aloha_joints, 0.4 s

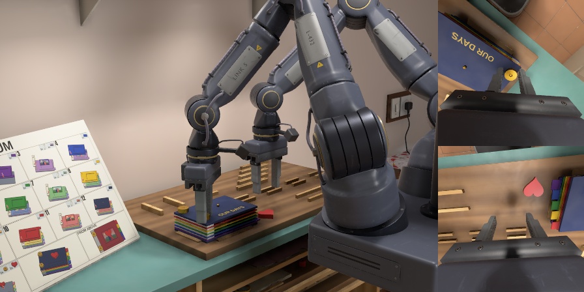R joints -26 52 10 98 -34 47 59, 417 33 74, 0 0 -100, -1 100 0, 60. L joints -42 49 -73 121 45 40 -25, 369 286 77, 0 0 -100, -51 86 0, 31. Torso joints 580. Base. Camera -524 1078 519, 71 -67 -24, -69 -73 -2
[-0.726, 0.853, -1.274, 2.118, 0.783, 0.705, -0.430, 0.28, -0.447, 0.899, 0.169, 1.712, -0.588, 0.828, 1.021, 0.54, 0.580, 0.000, 0.000, 0.000]

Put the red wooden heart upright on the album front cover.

[-0.775, 1.047, -1.436, 2.115, 1.015, 0.878, 0.371, 0.28, -0.447, 0.899, 0.169, 1.713, -0.588, 0.828, 1.021, 0.54, 0.580, 0.000, 0.000, 0.000]
